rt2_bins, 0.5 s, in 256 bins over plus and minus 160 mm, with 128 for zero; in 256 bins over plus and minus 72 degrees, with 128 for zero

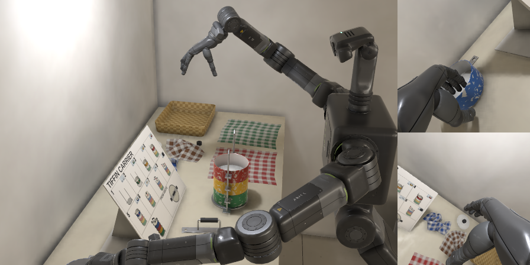R 538 -252 456, 0 0 -100, 100 0 0, 96, tips 15 -12 123, 21 106 124, 4 106 125, -13 107 122, -28 104 102. L 686 410 41, 24 -3 -97, -92 32 -23, 45, tips 15 -17 124, 21 -77 125, 4 -77 125, -13 -77 121, -27 -79 109. Base. Camera 243 1237 954, 18 -88 -44, -98 -20 0

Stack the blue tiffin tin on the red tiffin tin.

0 128 128 128 128 128 128 0 128 128 128 128 128 128 128 128 128 128 128 128 128 128 128 127 128 128 128 128 128 162 128 124 128 128 132 128 128 132 128 128 132 128 128 132 128 128 128 128
